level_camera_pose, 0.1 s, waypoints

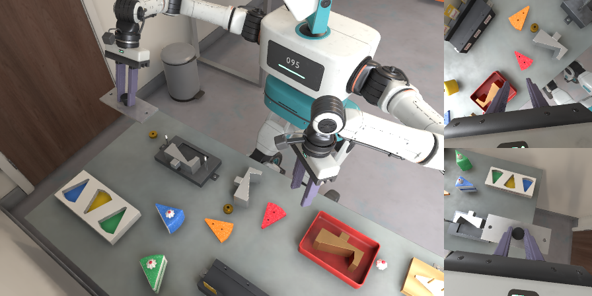R -328 648 726, -21 91 -37, -87 0 50, 31. L 171 703 411, -6 99 -9, -29 7 95, 47. Camera 832, -4 78 63, 100 5 0
R418662431479591463413500550031 L543676353494599491471507595047

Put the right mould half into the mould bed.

R418662431479591464413500549001 L518676368497600496513504599047
